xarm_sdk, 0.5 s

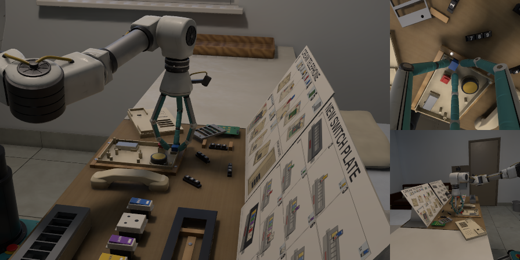R 611 -46 811, -2 0 -100, 0 -100 0, 26, tips 0 -19 199, 16 10 199, -17 10 200. Camera 809 -1050 1295, -13 91 -40, 99 15 2
arm.set_servo_cartesian([610.9, -46.2, 811.0, -179.9, 1.4, -0.1])
arm.set_gripper_position(125)
arm.move_thumb(0.0, -19.1, 199.2)
arm.move_index(16.4, 9.7, 199.0)
arm.move_middle(-17.0, 9.7, 199.6)

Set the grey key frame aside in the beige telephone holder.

arm.set_servo_cartesian([611.7, -46.1, 832.0, -179.9, 1.4, -0.2])
arm.move_thumb(0.0, -19.4, 199.3)
arm.move_index(16.6, 9.7, 198.9)
arm.move_middle(-17.1, 9.7, 199.5)
